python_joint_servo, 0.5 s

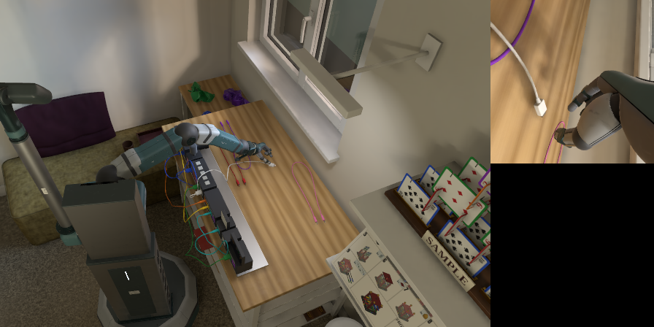R joints 65 71 64 -9 -57, 371 -717 852, -27 -63 -73, 92 -39 0, 20, tips 15 22 124, 15 71 125, 6 44 74. Torso joints 679. Base. Camera -948 -336 2351, 65 -12 -75, -15 -99 4
arm.servo_j([1.135, 1.233, 1.124, -0.161, -0.994])
arm.gripper.move(0.020)
arm.move_thumb(0.015, 0.022, 0.124)
arm.move_index(0.015, 0.071, 0.125)
arm.move_middle(0.006, 0.044, 0.074)
torso.move(0.679)
base.move(0.000, 0.000, 0.000)

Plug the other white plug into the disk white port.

arm.servo_j([1.133, 1.292, 1.050, -0.150, -0.994])
arm.gripper.move(0.021)
arm.move_index(0.015, 0.072, 0.125)
arm.move_middle(0.006, 0.043, 0.074)
